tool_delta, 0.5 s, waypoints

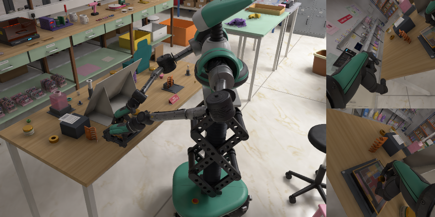R -232 967 1338, 0 100 0, -100 0 7, 7, tips 18 31 106, 18 62 108, 7 45 62, -10 43 56, -22 41 51. L -232 872 1080, -32 94 -11, 92 28 -28, 32, tips 16 -15 108, 15 -80 109, 6 -44 74, -10 -40 66, -22 -39 59. Base. Camera 1004, 0 53 85, 100 0 0

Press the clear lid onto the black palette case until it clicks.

R500500513500500500493t501509496i502489495m500499501r500500500l501499501 L500500500500500500501t500500500i500500500m500500500r500500500l500500500 B500500500
